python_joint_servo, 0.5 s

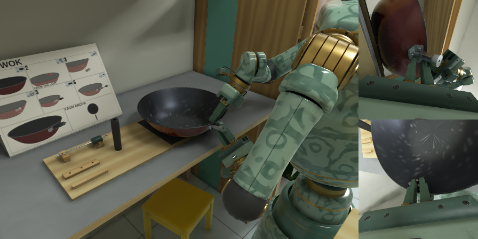R joints 58 1 -77 116 66 -114 -48, 364 134 99, 36 42 -84, 9 -91 -41, 8. L joints 23 40 -91 102 30 109 -13, 341 137 75, 80 -21 56, -58 -6 81, 12. Torso joints 287. Base. Camera 24 830 537, 49 -71 -50, -82 -57 1
right.servo_j([1.011, 0.019, -1.336, 2.019, 1.160, -1.993, -0.842])
right.gripper.move(0.008)
left.servo_j([0.401, 0.703, -1.580, 1.783, 0.531, 1.900, -0.223])
left.gripper.move(0.012)
torso.move(0.287)
base.move(0.000, 0.000, 0.000)

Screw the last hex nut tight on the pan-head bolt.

right.servo_j([1.011, 0.019, -1.335, 2.021, 1.162, -1.994, -0.840])
right.gripper.move(0.006)
left.servo_j([0.430, 0.707, -1.619, 1.793, 0.541, 1.925, -0.035])
left.gripper.move(0.000)
